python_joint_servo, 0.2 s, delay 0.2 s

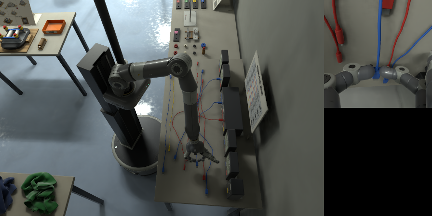R joints -18 61 -27 109 -23 -5 8, 624 -140 60, 30 -34 -89, 88 46 13, 7, tips 0 -18 158, 30 101 175, 0 13 160, -30 126 156. Torso joints 910. Base. Camera 731 -588 1507, -30 42 -86, 89 45 -8
arm.servo_j([-0.316, 1.072, -0.474, 1.901, -0.410, -0.079, 0.135])
arm.gripper.move(0.007)
arm.move_thumb(0.000, -0.018, 0.158)
arm.move_index(0.030, 0.101, 0.175)
arm.move_middle(0.000, 0.013, 0.160)
arm.move_ring(-0.030, 0.126, 0.156)
torso.move(0.910)
base.move(0.000, 0.000, 0.000)

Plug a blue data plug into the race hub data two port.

arm.servo_j([-0.376, 1.041, -0.469, 1.918, -0.422, -0.067, 0.114])
arm.gripper.move(0.000)
arm.move_thumb(0.000, -0.010, 0.153)
arm.move_index(0.030, 0.107, 0.170)
arm.move_middle(0.000, 0.001, 0.153)
arm.move_ring(-0.030, 0.127, 0.155)
